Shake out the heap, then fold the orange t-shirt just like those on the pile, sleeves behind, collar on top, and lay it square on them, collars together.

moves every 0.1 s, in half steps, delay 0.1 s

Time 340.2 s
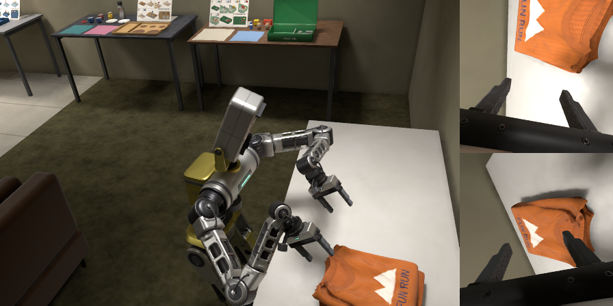C535 R550768473561576477432565535108e478775448 L581768534557576470432565535105e579740616

R445454470509492496500e415446457 L483454541500500500500
R445454470509492496500e405446464 L483454541e490464535
R448458473509492496500e407448474 L484458538e487454539
R468472484505494498500e440468488 L489474525e489468525
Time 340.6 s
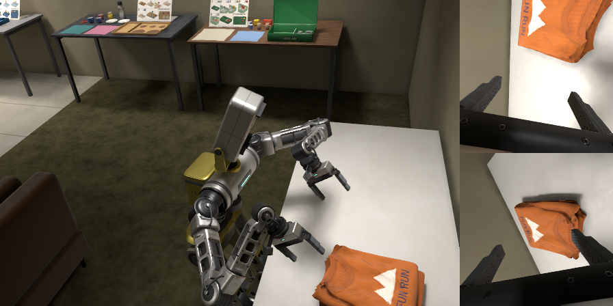C535 R538758467565575486433565536110e459763440 L578758543557576470433565535110e577732624

hold
L503500501
hold
hold
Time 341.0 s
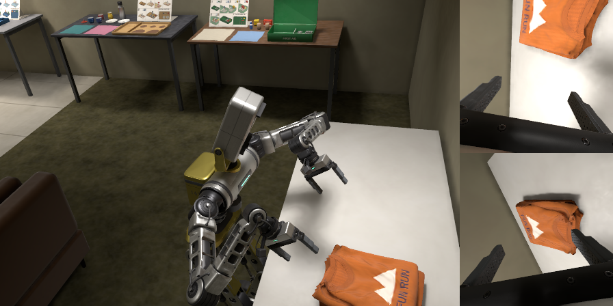C535 R536755465565575488432565535110e456762440 L577756545557576470432565535110e576731625

hold
R499502498
L499500498
hold
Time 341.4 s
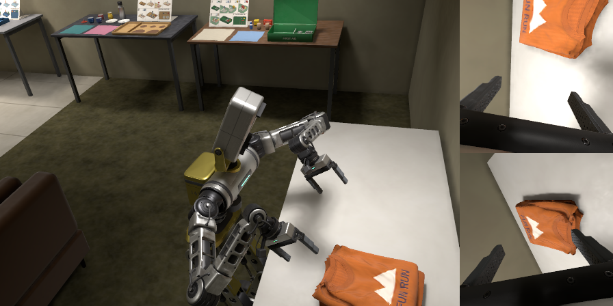C535 R535756465565575488432565535110e456762440 L577755545557576470432565535110e576731625

hold
hold
hold
hold
